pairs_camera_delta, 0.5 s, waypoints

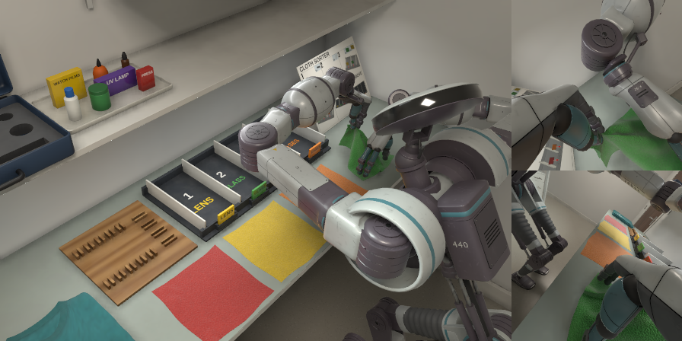R 455 -24 1815, -4 79 61, -71 41 -57, 119, tips 21 -15 151, 30 130 153, 5 131 154. L 386 -180 1830, 0 77 64, -73 44 -53, 0, tips 19 -47 154, 30 -62 155, 5 -62 155. Base. Camera 1131, 2 -78 -63

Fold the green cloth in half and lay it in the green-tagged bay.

R: position x=+0 y=+2 z=+2 rotation rx=-0.5 ry=-0.3 rz=+0.4 grip=-13 thumb thumb_x=+0 thumb_y=+11 thumb_z=+2 index index_x=+0 index_y=+0 index_z=+0 middle middle_x=+1 middle_y=-2 middle_z=+1 | L: position x=+0 y=+0 z=+1 thumb thumb_x=+6 thumb_y=-31 thumb_z=-12 index index_x=-1 index_y=+18 index_z=-8 middle middle_x=+2 middle_y=+10 middle_z=-5 | base forward=+0 left=+0 turn_left=+0.0
